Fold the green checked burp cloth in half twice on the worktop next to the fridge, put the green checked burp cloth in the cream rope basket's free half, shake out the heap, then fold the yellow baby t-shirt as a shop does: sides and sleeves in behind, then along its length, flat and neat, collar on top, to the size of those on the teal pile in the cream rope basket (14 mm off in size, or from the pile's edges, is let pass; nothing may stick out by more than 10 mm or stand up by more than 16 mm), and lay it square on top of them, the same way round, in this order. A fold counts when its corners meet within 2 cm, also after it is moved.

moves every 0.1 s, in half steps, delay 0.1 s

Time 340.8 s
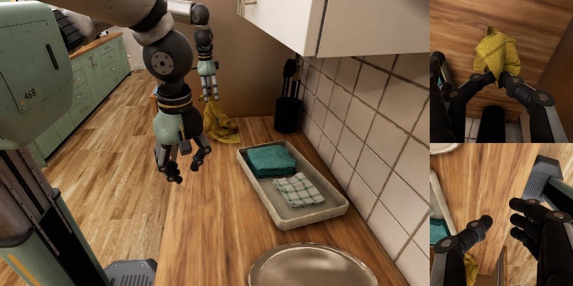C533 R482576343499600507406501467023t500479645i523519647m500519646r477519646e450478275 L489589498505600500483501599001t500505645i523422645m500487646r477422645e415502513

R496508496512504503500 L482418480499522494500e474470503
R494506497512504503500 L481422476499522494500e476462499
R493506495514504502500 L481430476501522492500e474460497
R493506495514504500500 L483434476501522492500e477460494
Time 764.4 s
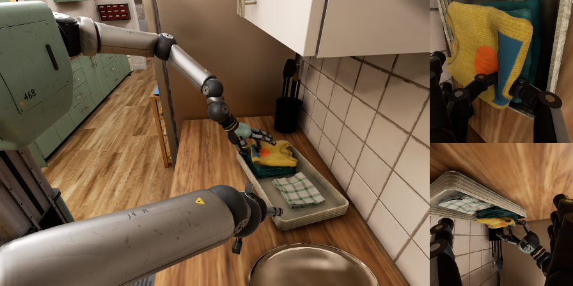C533 R520621354520571568404500529127t500424645i523574647m500574647r477574647e450537261 L536630437561579507422562491001t500512644i523422645m500493645r477422645e448540487

L489498489500496498500
L491498491500496498500
L489498491500496496500e507500489
L489498491502496496500
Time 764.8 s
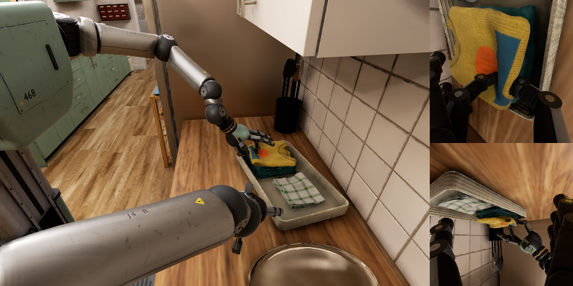C533 R520621354520571568404500529127t500424645i523574647m500574647r477574647e450537261 L534630435562578509423563489001t500512644i523422645m500493645r477422645e448541486

L489498491
L489498489500496498500
L489498489500496496500
L487498491502496496500
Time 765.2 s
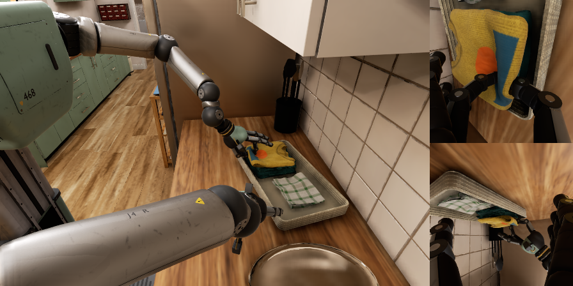C533 R520621354520571568404500529127t500424645i523574647m500574647r477574647e450537261 L532630433564576511425565487001t500512644i523422645m500493645r477422645e449541485

L487498491
L487498491500496498500
L487498491500496498500
L487498489500496498500
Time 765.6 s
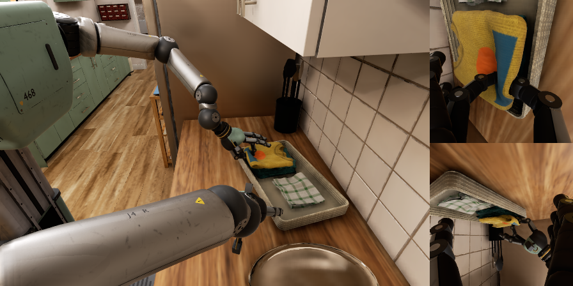C533 R520621354520571568404500529127t500424645i523574647m500574647r477574647e450537261 L531630431565575513426566486001t500512644i523422645m500493645r477422645e449542484

L487498491502498496500
L487500493502498496500
L487500493
L485498492500498498500
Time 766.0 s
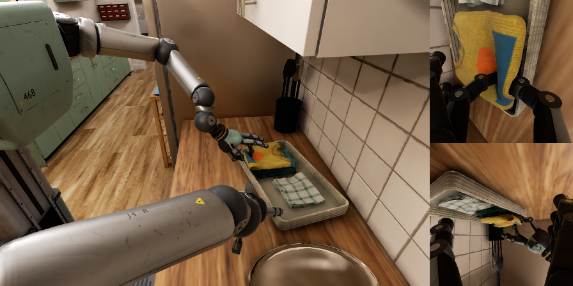C533 R520621354520571568404500529127t500424645i523574647m500574647r477574647e450537261 L528630429566573515428568485001t500512644i523422645m500493646r477422645e449544483

L485498492500496498500
L485500492500496498500
L485500492502498498500
L485500494502498498500
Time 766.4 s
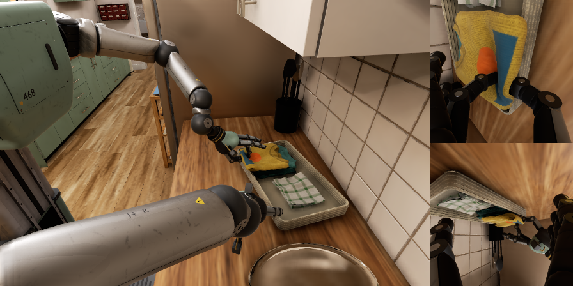C533 R520621354520571568404500529127t500424645i523574647m500574647r477574647e450537261 L525630427567572516430569483001t500512644i523422645m500493646r477422645e449546482

L485500494500498496500
L485500494500498498500
L487500495502498498500e507502491
L491500495
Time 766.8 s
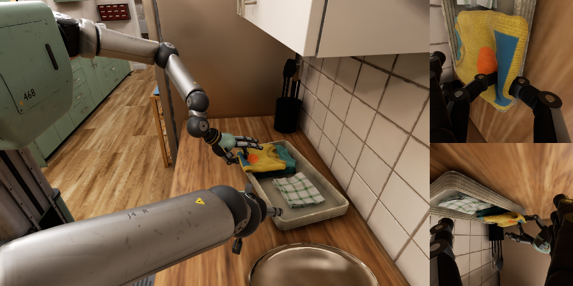C533 R520621354520571568404500529127t500424645i523574647m500574647r477574647e450537261 L523631426568571518431570482001t500512644i523422645m500493646r477422645e449547482

L494498497
hold
hold
hold
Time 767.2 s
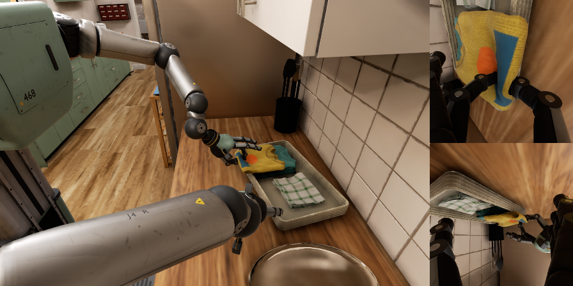C533 R520621354520571568404500529127t500424645i523574647m500574647r477574647e450537261 L522631425569570518432571482001t500512644i523422645m500493646r477422645e449547481

hold
L496500500500498498500
L494500501
L492502499502500496500
L492504499501500494500
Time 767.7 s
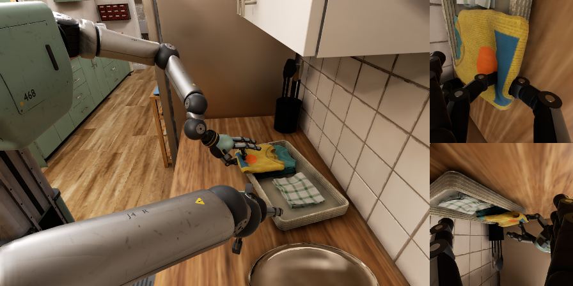C533 R520621354520571568404500529127t500424645i523574647m500574647r477574647e450537261 L521631425569570519433572482001t500512644i523422645m500493646r477422645e449548481

L492504499501500494500
L492504499501500494500
L492504499501500492500
L490506499501500492500
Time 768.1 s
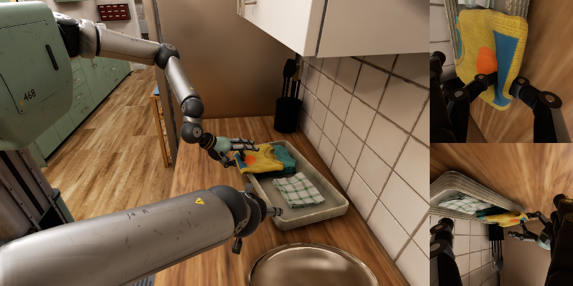C533 R520621354520571568404500529127t500424645i523574647m500574647r477574647e450537261 L520633424572566520436575483001t500512644i523422645m500493646r477422645e450548481

L492504499501500492500
L492502499501500494500
L492502499502500496500
Lr500500499
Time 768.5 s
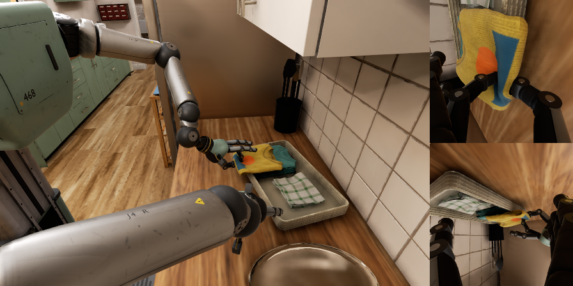C533 R520621354520571568404500529127t500424645i523574647m500574647r477574647e450537261 L519634424576562521440578483001t500512644i523422645m500493646r477422645e451547480

L498498500t500496498i500494497m500507497r500493496
L500494500t500499500i500486492m500500499r500486492
L500494502t500506501i500481489m500492501r500481489
L500496502t500503501i500483489m500495501r500484489
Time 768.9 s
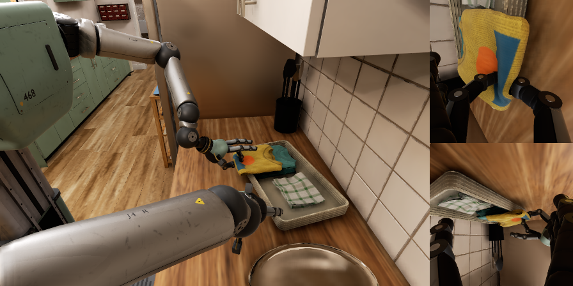C533 R520621354520571568404500529127t500424645i523574647m500574647r477574647e450537261 L519633424576562521441579484003t500512644i523414641m500492646r477413641e451547480

L500498502t500506501i500488490m500492501r500488490
L500500502t500502500m500497500r500493494
L500500500t500505500i500496496m500495500
L500500500t500502500m500499500
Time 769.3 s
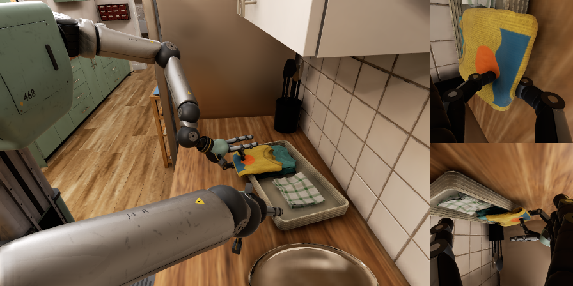C533 R520621354520571568404500529127t500424645i523574647m500574647r477574647e450537261 L519633424576562521440579484014t500517645i523402633m500485646r477399630e451546480

L500500502t500504500i500496496m500496500
Lt500502500m500498500
L500498502t500505500m500495500
L500498502t500502500m500498500
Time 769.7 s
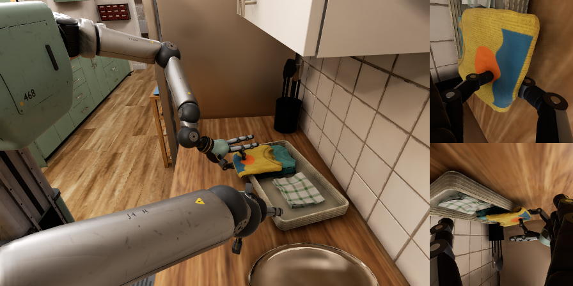C533 R520621354520571568404500529127t500424645i523574647m500574647r477574647e450537261 L520634424576562521440579484021t500520645i523402633m500482646r477398629e451546480

L500500502t500504500m500496500
L500500502t500502500i500496496m500498500
L500500502t500505500m500495500
Lt500502500m500499500
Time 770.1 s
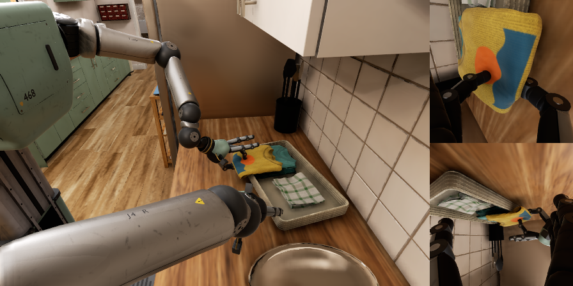C533 R520621354520571568404500529127t500424645i523574647m500574647r477574647e450537261 L520634425576562521441579484028t500523645i523402633m500478646r477398629e451546480

L500500502t500504500m500496500
Lt500507500i500496496m500494500
Lt500510500m500490500
Lt500512500m500489500
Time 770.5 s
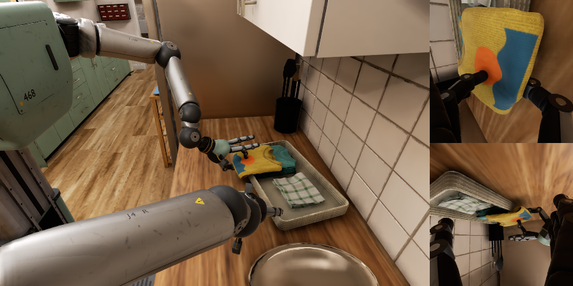C533 R520621354520571568404500529127t500424645i523574647m500574647r477574647e450537261 L521634425576562521441579484038t500529645i523402633m500473646r477398629e451546479

Lm500491500
Li500496496m500494500
hold
Lt500502500
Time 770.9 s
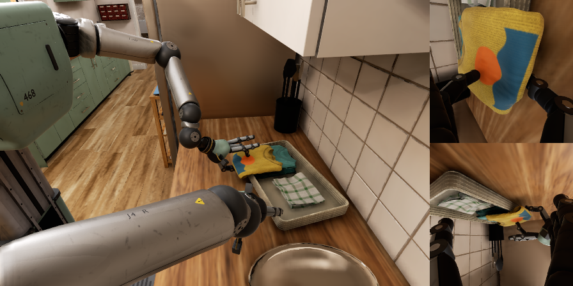C533 R520621354520571568404500529127t500424645i523574647m500574647r477574647e450537261 L520634425576562521441579484057t500538645i523403634m500463646r477398629e451546479

hold
hold
Li500496497
hold
hold
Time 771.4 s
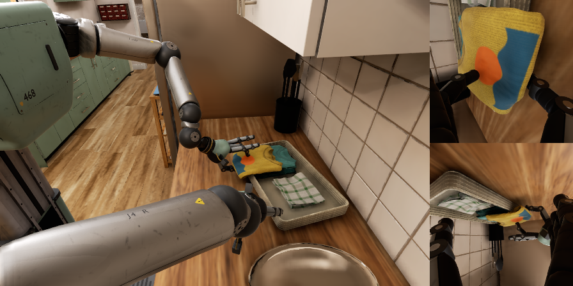C533 R520621354520571568404500529127t500424645i523574647m500574647r477574647e450537261 L520634425576562521441579484059t500539645i523403634m500462646r477398629e451546479

Ri500503498r500503499 Li500496496
Ri500511494r500511494
Ri500514493r500519490 Li500496497
Ri500519489r500518490
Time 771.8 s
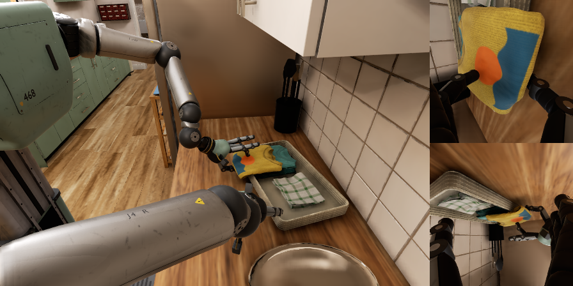C533 R520621354520571568404500529127t500424645i523577645m500574647r477577646e450537261 L520634425576562521441579484059t500539645i523401632m500462646r477398629e451546479

Rr500518487
Ri500513491r500511491 Li500499499
Ri500510492
Rr500506495
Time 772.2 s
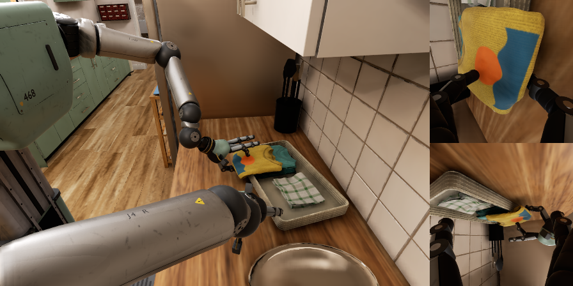C533 R520621354520571568404500529127t500424645i523596635m500574647r477597634e450537261 L520634425576562521441579484059t500539645i523397629m500462646r477398629e451546479

Rt500501501m500499500
R496498500500502502500t500505500m500495500 Lt500504500m500496500
R496496500500504504500t500508500m500492500 L496498500t500508500m500492500
R494496503503506506500t500511500m500490500 L492498499t500511500m500489500
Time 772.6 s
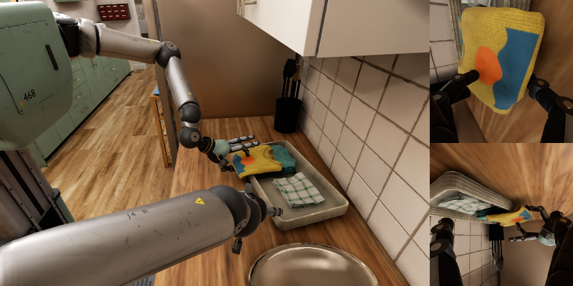C533 R520621354520571568404499530127t500425645i523600632m500572647r477602630e450537261 L520634425576562521441579484060t500540645i523398629m500462646r477398629e451546479

R492496505507510509500t500510499m500490499 L490498499t500510500m500490500
R490496505509514513500t500509499m500490499 L488498497
R489494505510516517500t500508499m500490499 L485496496
R487494507510518519500t500507500m500496500 L485498496
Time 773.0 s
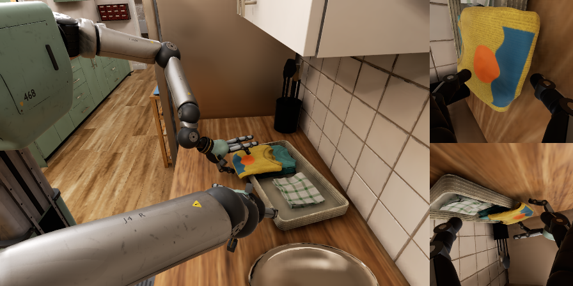C533 R519621355521569569407491536105t500437645i523600632m500559647r477603629e449539261 L519634425576562521441579484082t500550645i523398629m500451647r477398629e451547480

R487494509512520521500t500506500m500495500 L486498498
R487494509512520521500t500507500m500496500 L484498498
R487494509512520521500t500498501i500502498m500493501r500499501 L486498498
R487496511514520521500t500497500i500503497m500499500r500500499 L488498497
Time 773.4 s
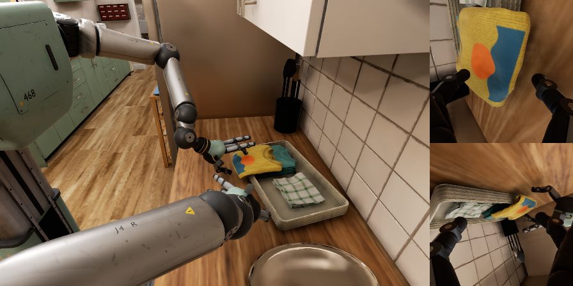C533 R516620356521566572416474548091t500444645i523600632m500553646r477603629e447541259 L516634424576562521441579484084t500551645i523398629m500450647r477398629e450548480

R489496511514520521500t500499500m500499500 L490496499
R491498511512520521500t500505500r500501499 L490496501
R491496511513520523500t500504500i500503497m500495500r500502498 L492498501
R491496513513520523500t500502500m500501500 L496498500498504498500e511478495
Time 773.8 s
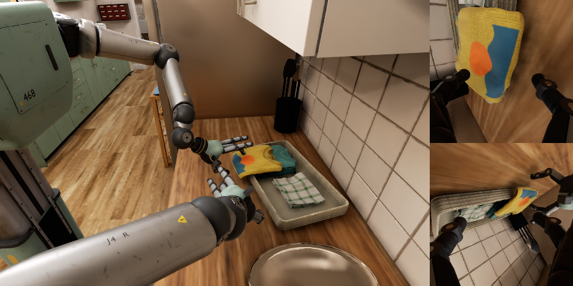C533 R515619359522562575430456557090t500443645i523599632m500550647r477600632e444545258 L514634423576562521440579484084t500551645i523398629m500450647r477398629e449548481

R492498515512520521500t500502500i500504496r500504497 L496498502496508496500e520456496
R494498515514520521500t500502500i500504496m500502500 L498496504494510497500
R493498513512520521500m500501500r500503497 L497498506492510499500
R496498515512518519500r500501499 L499498508492510499500
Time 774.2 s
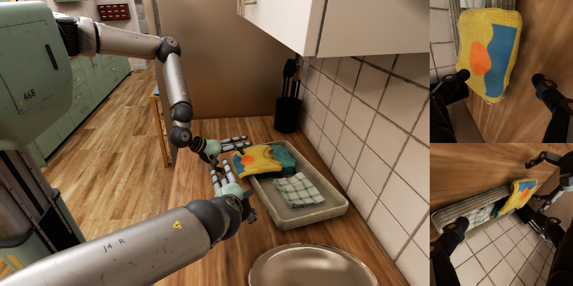C533 R513619362524558578448440561087t500446645i523599632m500550647r477602630e443548258 L514634424578561515441579484084t500551645i523398629m500450647r477398629e452541481

R496498515512516517500e501510506 L497498510492512497500e506462503
R498500516510516517500 L497496512492512497500e503468506
R498500516510516517500 L498496516492510497500e501472506
R496500519510516517500 L500496514492512497500e499476508
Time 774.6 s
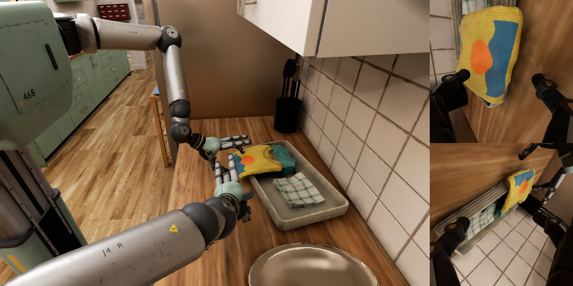C533 R513619365527555579465429561086t500447645i523599632m500550647r477603629e442550259 L514633425580560505441579484084t500551645i523398629m500450647r477398629e454532482

R496502519510516517500 L500496514492512497500e493484513
R496502519510516517500 L500498514492512497500e482498524
R498500520510516515500 L500496514492512497500e477512531
R496504521510516517500 L498498516492512497500e473514533
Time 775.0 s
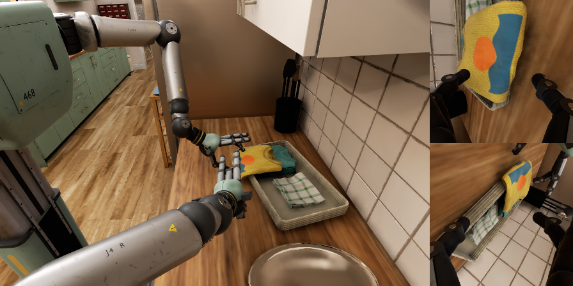C533 R513619368530552580483421558086t500447645i523599632m500550647r477603629e441554260 L514633428581559495441579485084t500551645i523398629m500450647r477398629e452529485

R498504520510516517500 L498496514492510497500e475512529
R500504520510516517500 L500496516492510497500e473510529
R496506523510516517500 L500496514492512497500e477508525
R498504522510516515500 L500496514492512497500e480508520
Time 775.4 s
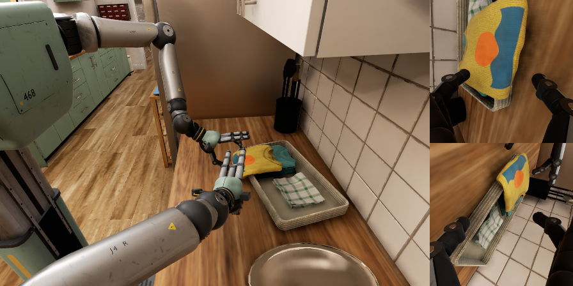C533 R513621373533551580500415553086t500447645i523599632m500550647r477603629e441558262 L514632431581557485442580485084t500551645i523398629m500450647r477398629e446531492

R496506523512516515500 L499498512492512497500e478510520
R498506522512516517500 L499498512492512497500e474510523
R499506524510516517500 L499496512492512497500e476510521
R499504526510516517500 L499496512492512497500e480512516
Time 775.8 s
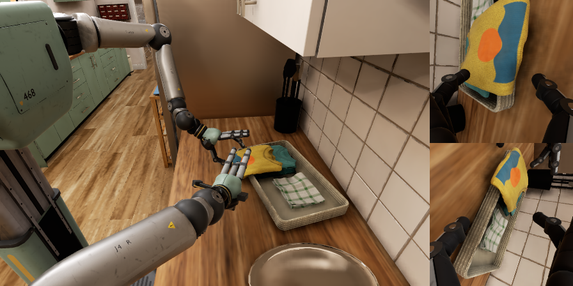C533 R513623378536548580517412545086t500447645i523599632m500550647r477603629e440562265 L515632434580554474442580485084t500551645i523398629m500450647r477398629e441532497

R499506524510516517500 L499498510491512495500e481510514
R500506522510516517500 L499498508492510497500e483510512
R499508524510516517500 L499498506492510497500e485510510
R499508524507516513500 L498498504494512497500
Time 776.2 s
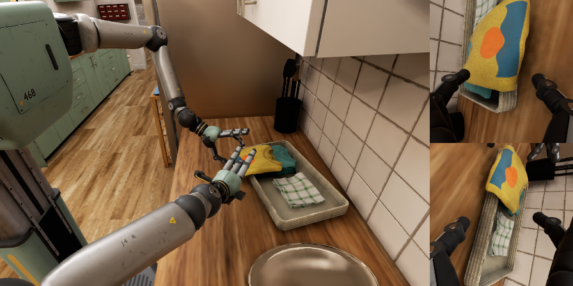C533 R514624384540547579534413536086t500447645i523599632m500550647r477603629e440567269 L515632436579550464443581485084t500551645i523398629m500450647r477398629e436534501

R499508528507512511500 L498498502494512497500e487512507
R503508528507510509500 L498498502494508499500
R507508529505508508500
R511512529505506508500
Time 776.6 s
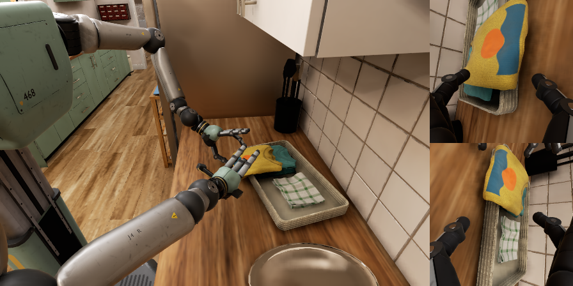C533 R514626390543547577545415527086t500447645i523599632m500550647r477603629e440571274 L515632437577546456443581486084t500551645i523398629m500450647r477398629e433536503

R513514531505506508500
R516514533505508506500
R518514534505508506500
R518514532503506508500
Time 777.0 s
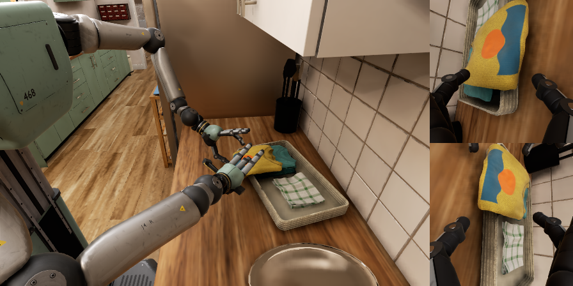C533 R517629396544547577550416522086t500447645i523599632m500550647r477603629e442575282 L515632437577546455443581486084t500551645i523398629m500450647r477398629e433536503

R518514532503506508500
R515512527503506506500
R510510521502504504500
R507506513502504502500
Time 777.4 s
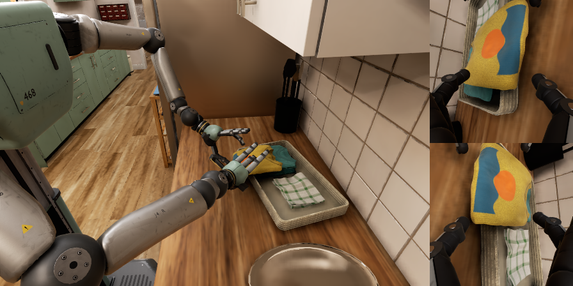C533 R522633404546547576556419517086t500447645i523599632m500550647r477603629e445577291 L515632437577546455443581485084t500551645i523398629m500450647r477398629e433536503

R505502510
hold
hold
R498498498
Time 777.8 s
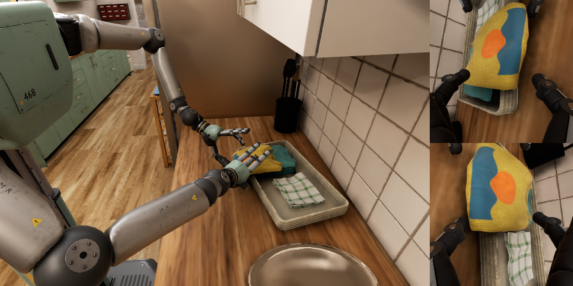C533 R523634407546547575557419515086t500447645i523599632m500550647r477603629e445578294 L515632437577546455443581485084t500551645i523398629m500450647r477398629e433536503

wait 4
R500498496 L498498496
hold
hold
hold
R497498494 L499498494
R498498486500502500500 L500498486 B500502503
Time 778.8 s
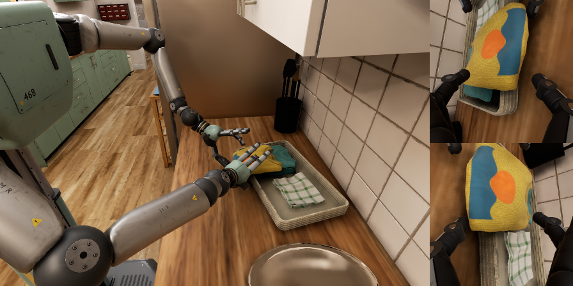C533 R524634406546547575557419515086t500447645i523599632m500550647r477603629e445578294 L515632437577546455443581485084t500551645i523398629m500450647r477398629e433536503

R501498474e500494484 L503498474500502500500 B500505506
R502498462502504500500e497492474 L506498463500504500500 B500508510
R505496451502506500500 L509500455500506498500 B500510513
R504500441500506500500 L512498444500506498500 B500512517
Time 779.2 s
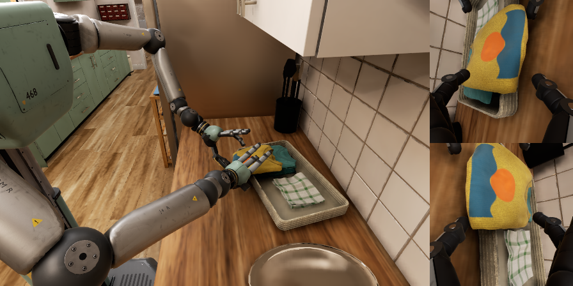C533 R524634406547546575557419515086t500447645i523599632m500550647r477603629e446577293 L515632436577546456443581485084t500551645i523398629m500450647r477398629e433537504

R505498435500508500500 L513498436500508500500e537508466 B500514518
R507498431500508500500 L515498432500508500500e540504463 B499514519
R506498427500508500500 L514496428500508500500e536510464 B499515520
R505498431500506500500 L511498432502508500500e533508466 B500514519
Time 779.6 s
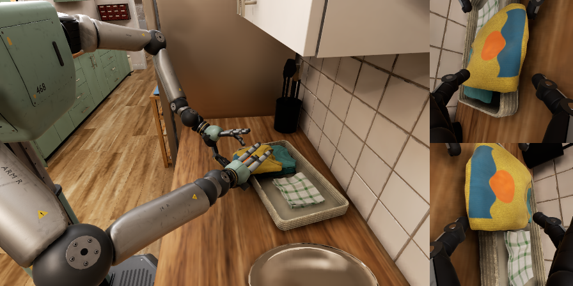C533 R524634406547546575557419514086t500447645i523599632m500550647r477603629e446576294 L515632436577546455443581485084t500551645i523398629m500450647r477398629e433539506

R505496437500506500500 L511496438500506500500e533506466 B500513517
R506498445500506500500 L512500446500506500500 B500511515
R505500453500506500500 L509498455 B500509513
R500500466 L505496469500504500500 B500507509
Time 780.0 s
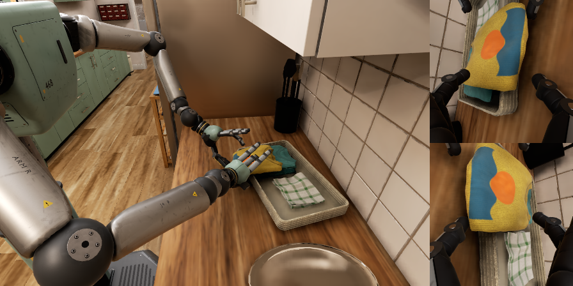C533 R524634407546547575557419515086t500447645i523599632m500550647r477603629e447574294 L515632437577546456443581485084t500551645i523398629m500450647r477398629e432541509

R500498480 L502498482 B500504505
L499498492
hold
hold
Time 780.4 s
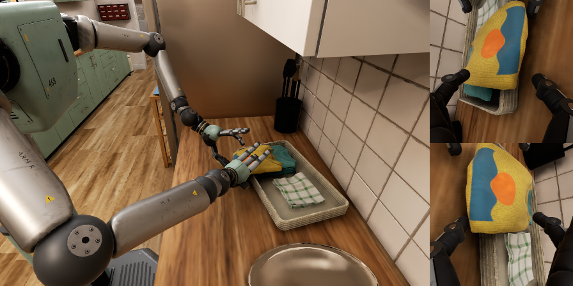C533 R523634407546547575557419515086t500447645i523599632m500550647r477603629e447573295 L515632437577546456443581485084t500551645i523398629m500450647r477398629e431541510

R498498498
hold
hold
hold
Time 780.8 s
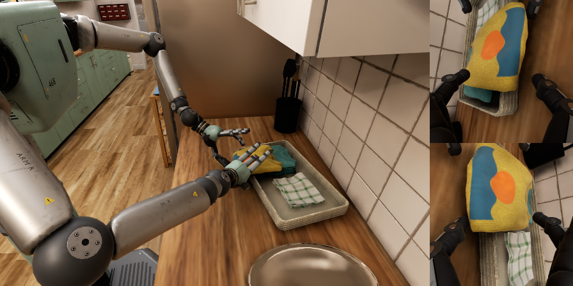C533 R524634406546547576557419515086t500447645i523599632m500550647r477603629e447573295 L515632436577546456443581485084t500551645i523398629m500450647r477398629e431541510

hold
hold
hold
R498496500e504506500 L498496500e500502502
Re504510498 Le500506504
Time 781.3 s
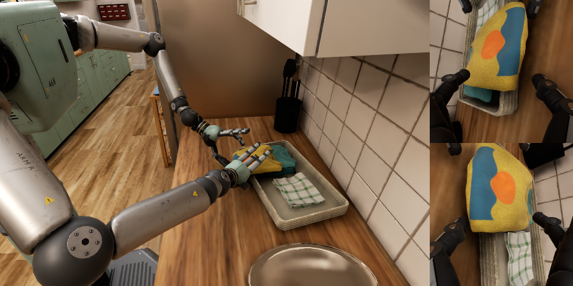C533 R523634406546547576557419515086t500447645i523599632m500550647r477603629e447573295 L515632437577546456443581485084t500551645i523398629m500450647r477398629e431541510

Re506514495 Le499508506
Re505518493 Le499508508
Re505522491 Le497510510
R496496498e505524491 Le495512511
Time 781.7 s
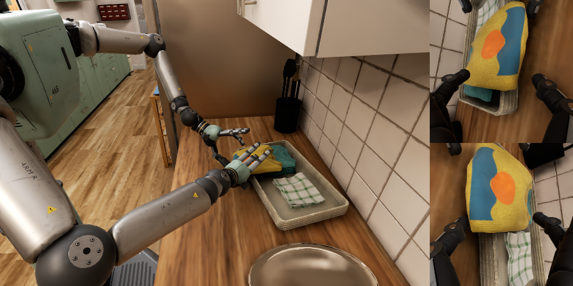C533 R524634407546547575557419515086t500447645i523599632m500550647r477603629e447576293 L515631437577546456443581485084t500551645i523398629m500450647r477398629e431543512

Re507524491 Le495514511
Re507526491 Le495514511
Re507526493 Le495514511
R498498500e507524493 Le495514509
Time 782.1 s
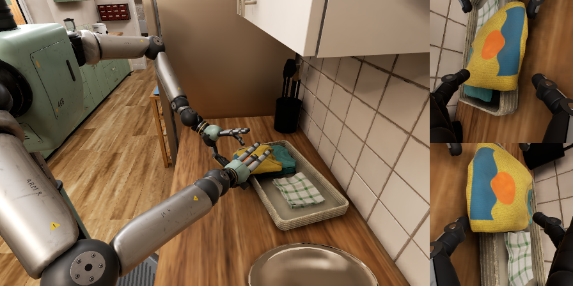C533 R523634406546547575557419515086t500447645i523599632m500550647r477603629e448582291 L515631437577546456443581485084t500551645i523398629m500450647r477398629e429545515

Re508524495 Le495514509
R496500498e508522495 L498500498e495514507
Re506518497 Le496512504
Re506514499 Le498508502
